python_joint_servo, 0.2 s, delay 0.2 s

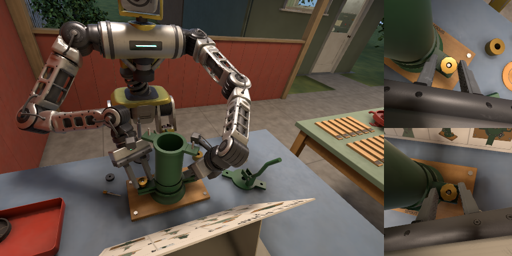R joints 33 33 -52 117 27 -79 38, 459 -89 85, 53 22 -82, 38 -93 -1, 37. L joints 74 13 -86 48 108 -98 -122, 465 73 85, -53 -23 -82, -40 92 0, 38. Torso joints 399. Base. Camera 846 -137 570, -73 36 -58, 37 92 11
right.servo_j([0.577, 0.583, -0.909, 2.045, 0.472, -1.379, 0.665])
right.gripper.move(0.037)
left.servo_j([1.283, 0.229, -1.492, 0.842, 1.877, -1.715, -2.122])
left.gripper.move(0.038)
torso.move(0.399)
base.move(0.000, 0.000, 0.000)

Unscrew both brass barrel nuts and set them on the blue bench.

right.servo_j([0.574, 0.560, -0.916, 2.046, 0.415, -1.424, 0.728])
right.gripper.move(0.000)
left.servo_j([1.288, 0.205, -1.498, 0.811, 1.856, -1.741, -2.172])
left.gripper.move(0.000)
